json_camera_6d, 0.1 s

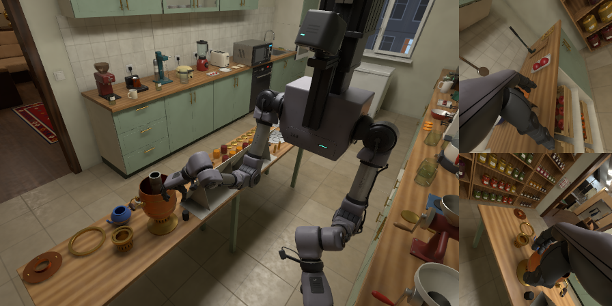R -224 188 1020, -7 79 61, -99 -11 3, 48, tips 15 15 125, 23 78 125, 5 78 126, -11 40 66, -27 37 59. L 235 476 714, 14 91 38, 11 -40 91, 96, tips 15 12 123, 26 -105 124, 5 -106 125, -16 -106 122, -40 -102 103. Base. Camera 1117, 4 -83 -55
{"right": {"position": [-0.224, 0.188, 1.020], "rotation": [-0.094, 0.605, -0.791, -0.993, -0.112, 0.033], "gripper": 0.048, "thumb": [0.015, 0.015, 0.125], "index": [0.023, 0.078, 0.125], "middle": [0.005, 0.078, 0.126], "ring": [-0.011, 0.040, 0.066], "little": [-0.027, 0.037, 0.059]}, "left": {"position": [0.235, 0.476, 0.714], "rotation": [-0.985, 0.081, 0.156, 0.112, -0.396, 0.911], "gripper": 0.096, "thumb": [0.015, 0.012, 0.123], "index": [0.026, -0.105, 0.124], "middle": [0.005, -0.106, 0.125], "ring": [-0.016, -0.106, 0.122], "little": [-0.040, -0.102, 0.103]}, "base": [0.000, 0.000, 0.000]}

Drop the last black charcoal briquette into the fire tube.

{"right": {"position": [-0.213, 0.172, 1.070], "rotation": [-0.200, 0.608, -0.768, -0.976, -0.188, 0.105], "gripper": 0.048, "thumb": [0.015, 0.015, 0.124], "index": [0.023, 0.078, 0.125], "middle": [0.005, 0.078, 0.126], "ring": [-0.012, 0.041, 0.065], "little": [-0.027, 0.037, 0.059]}, "left": {"position": [0.235, 0.476, 0.714], "rotation": [-0.985, 0.079, 0.156, 0.112, -0.396, 0.911], "gripper": 0.096, "thumb": [0.015, 0.012, 0.123], "index": [0.026, -0.105, 0.124], "middle": [0.005, -0.106, 0.125], "ring": [-0.016, -0.106, 0.122], "little": [-0.040, -0.102, 0.103]}, "base": [0.000, 0.000, 0.000]}
